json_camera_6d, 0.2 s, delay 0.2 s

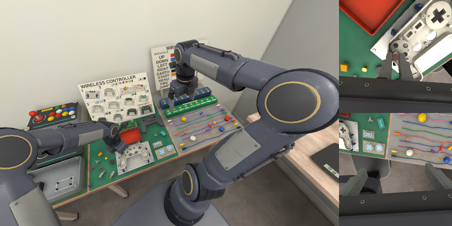R 58 -47 581, 0 66 75, 80 -44 40, 110. L -267 216 706, 0 66 75, 88 35 -31, 11. Base. Camera 1528, 0 -66 -75
{"right": {"position": [0.058, -0.047, 0.581], "rotation": [-0.595, -0.601, 0.533, 0.803, -0.445, 0.396], "gripper": 0.110}, "left": {"position": [-0.267, 0.216, 0.706], "rotation": [0.471, -0.661, 0.584, 0.882, 0.353, -0.312], "gripper": 0.011}, "base": [0.000, 0.000, 0.000]}

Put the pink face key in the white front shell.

{"right": {"position": [0.058, -0.047, 0.581], "rotation": [-0.595, -0.601, 0.533, 0.803, -0.445, 0.396], "gripper": 0.110}, "left": {"position": [-0.267, 0.217, 0.708], "rotation": [0.463, -0.663, 0.588, 0.886, 0.347, -0.307], "gripper": 0.026}, "base": [0.000, 0.000, 0.000]}
